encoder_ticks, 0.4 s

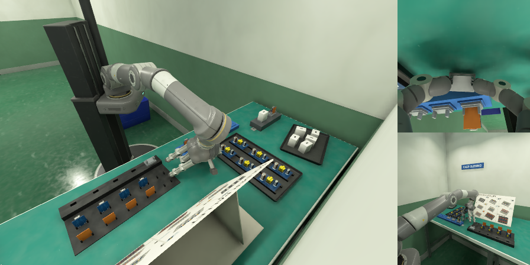R joints 47 69 -6 30 -33 131 63, 527 -473 30, -14 40 -91, -95 -32 0, 28, tips 0 -29 158, 30 118 162, 0 23 160, -30 118 163. Torso joints 619. Base. Camera 530 -987 564, 0 80 -61, 100 0 0
2588,2837,1977,2387,1668,3543,2769,28,0,-29,158,30,118,162,0,23,160,-30,118,163,619,0,0,2048

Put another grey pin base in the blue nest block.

2567,2736,1969,2463,1675,3515,2772,13,0,-25,156,30,105,171,0,17,158,-30,106,171,619,0,0,2048
